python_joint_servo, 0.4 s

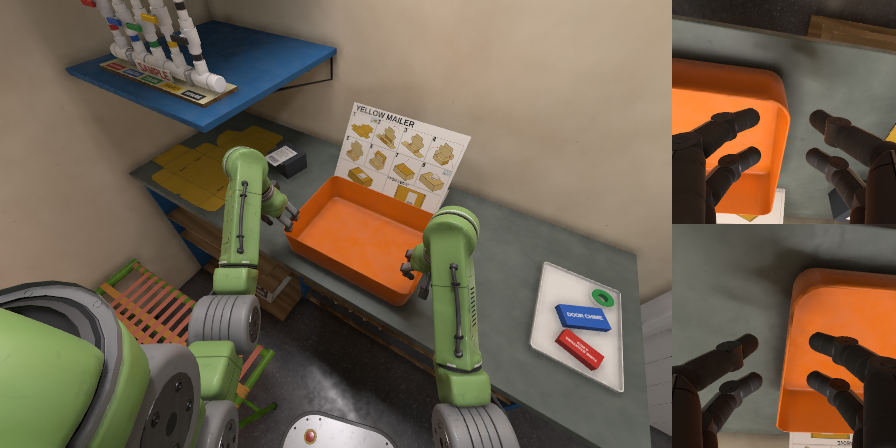R joints -16 -15 58 84 51 -146 -9, 500 -110 950, 27 -5 -96, 19 98 0, 40, tips 18 -28 147, 18 28 146, -18 27 146, -18 -27 146. L joints 15 -4 67 53 52 -127 -69, 581 300 949, 27 -6 -96, 19 98 0, 40, tips 18 28 147, 18 -28 147, -18 -28 147, -18 28 147. Torso joints 717. Base. Head 14 50. Camera 110 21 1559, 62 15 -77, 24 -97 0
right.servo_j([-0.276, -0.268, 1.009, 1.467, 0.887, -2.547, -0.149])
right.gripper.move(0.040)
right.move_thumb(0.018, -0.028, 0.147)
right.move_index(0.018, 0.028, 0.146)
right.move_middle(-0.018, 0.027, 0.146)
right.move_ring(-0.018, -0.027, 0.146)
left.servo_j([0.261, -0.072, 1.175, 0.923, 0.907, -2.208, -1.204])
left.gripper.move(0.040)
left.move_thumb(0.018, 0.028, 0.147)
left.move_index(0.018, -0.028, 0.147)
left.move_middle(-0.018, -0.028, 0.147)
left.move_ring(-0.018, 0.028, 0.147)
torso.move(0.717)
base.move(0.000, 0.000, 0.000)
head.move(0.243, 0.871)

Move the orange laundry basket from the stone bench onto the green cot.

right.servo_j([-0.277, -0.273, 1.012, 1.471, 0.888, -2.549, -0.147])
right.move_middle(-0.018, 0.028, 0.146)
right.move_ring(-0.018, -0.028, 0.146)
left.servo_j([0.262, -0.079, 1.180, 0.928, 0.909, -2.210, -1.203])
base.move(0.058, 0.022, -0.074)
head.move(0.241, 0.870)
